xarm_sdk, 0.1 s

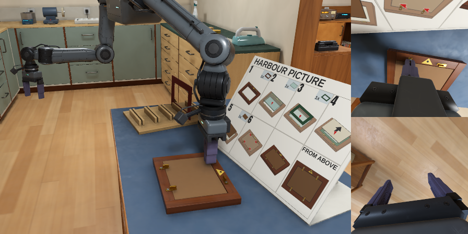R 461 -268 790, 7 9 -99, 57 -82 -4, 94. L 83 806 886, -1 0 -100, 26 97 -1, 2. Base. Camera 496 1423 1319, -41 -82 -39, -89 45 0
right.set_servo_cartesian([460.9, -268.5, 789.9, -178.0, -6.0, 34.4])
right.set_gripper_position(850)
left.set_servo_cartesian([83.1, 806.0, 885.7, -179.7, -0.3, 164.8])
left.set_gripper_position(19)
base.move(0.0, 0.0, 0.0)

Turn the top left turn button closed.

right.set_servo_cartesian([460.8, -268.7, 790.2, -178.0, -6.0, 34.4])
left.set_servo_cartesian([83.2, 806.0, 885.7, -180.0, -0.2, 165.4])
left.set_gripper_position(146)
base.move(0.0, -0.1, 0.0)
